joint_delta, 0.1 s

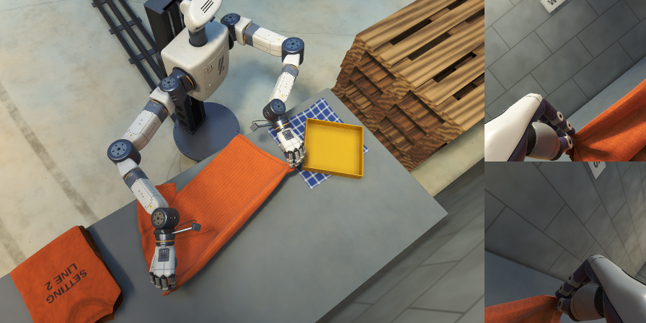R joints 99 87 -90 71 26 -44 62, 542 -826 952, 38 -53 -76, 45 -62 65, 0, tips 14 36 126, 21 49 125, 4 50 127, -13 47 122, -28 49 109. L joints 99 -1 -90 77 32 -49 73, 657 -226 952, 52 -31 -80, -68 42 -60, 0, tips 14 -39 125, 21 -51 126, 4 -49 126, -13 -47 122, -27 -49 109. Torso joints 477. Base. Camera 729 -723 2006, -21 35 -91, 84 55 2

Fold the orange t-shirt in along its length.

R472470487460465534556500t502525491i499491496m500492496r500500500l500500500 L478486490452480537499500t502480492i499513495m501505497r500499500l500499500 T499 B500500500
